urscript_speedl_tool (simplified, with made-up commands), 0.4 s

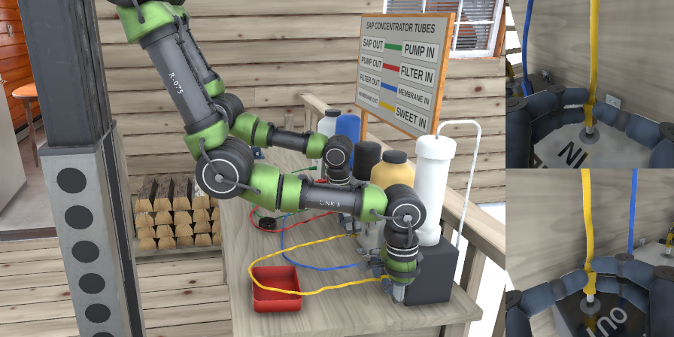R 285 564 742, -2 81 59, -19 -58 79, 3, tips 0 -10 126, 12 10 130, -12 11 132. L 260 564 932, 17 80 -57, -3 58 81, 3, tips 0 11 126, 12 -9 130, -12 -10 132. Base. Camera 621, -1 36 93, 100 2 0

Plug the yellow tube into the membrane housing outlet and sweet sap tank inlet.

right: speedl(in_tool([-0.026, -0.002, 0.001, 0.00, 0.00, 0.00]), a=5)
right: rq_move(255)
right: set_thumb([0.000, 0.000, 0.000])
right: set_index([0.000, 0.000, 0.000])
right: set_middle([0.000, 0.000, 0.000])
left: speedl(in_tool([-0.027, 0.001, 0.000, 0.00, 0.00, 0.00]), a=5)
left: rq_move(255)
left: set_thumb([0.000, 0.000, 0.000])
left: set_index([0.000, 0.000, 0.000])
left: set_middle([0.000, 0.000, 0.000])
set_base([0.000, 0.000, 0.000])
